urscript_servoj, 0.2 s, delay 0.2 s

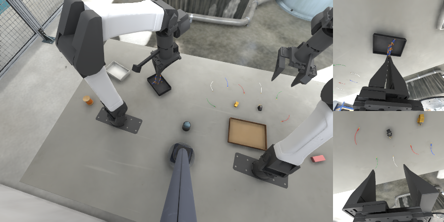R joints 0 25 74 81 88 -1, 398 -293 121, 0 4 -100, -1 100 4, 75. L joints 27 0 110 66 91 -11, 285 200 95, 7 -1 -100, 62 79 4, 3. Camera -103 21 623, 40 14 -91, 34 -94 0
servoj([0.0013, 0.4303, 1.2997, 1.4101, 1.5287, -0.0124]) # right
rq_move(0) # right
servoj([0.4677, 0.0052, 1.9142, 1.1542, 1.5936, -0.1981]) # left
rq_move(245) # left

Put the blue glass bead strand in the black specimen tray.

servoj([0.5379, 0.0466, 2.0778, 0.9668, 1.5903, -0.1926]) # left
rq_move(249) # left
